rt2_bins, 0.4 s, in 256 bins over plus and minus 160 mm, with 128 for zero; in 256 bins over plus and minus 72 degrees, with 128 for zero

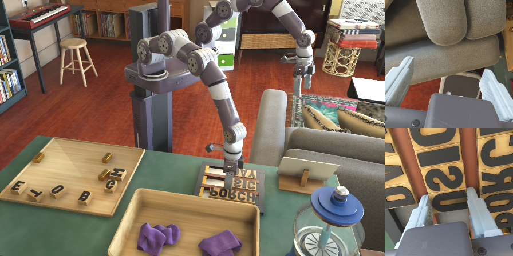R 542 -266 36, 0 0 -100, 49 -87 0, 49. L 569 235 258, 15 0 -99, 0 -100 0, 94. Base. Camera 1038 -1120 895, -53 66 -54, 77 64 3

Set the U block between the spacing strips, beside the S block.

0 128 128 128 128 128 128 96 128 128 128 128 128 128 0 128 128 128
